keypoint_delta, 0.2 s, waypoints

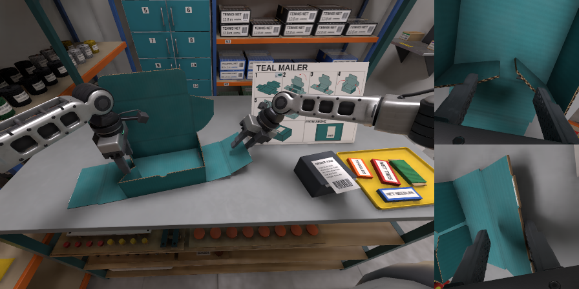R 79 438 434, -54 84 4, 83 52 20, 41. L -275 411 346, 0 100 0, 26 0 -97, 66. Base. Head -15 45. Camera 499, 0 70 71, 100 0 0

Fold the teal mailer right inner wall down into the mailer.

R460492502534528493535508493 L500515500499500505501499497 B500500500
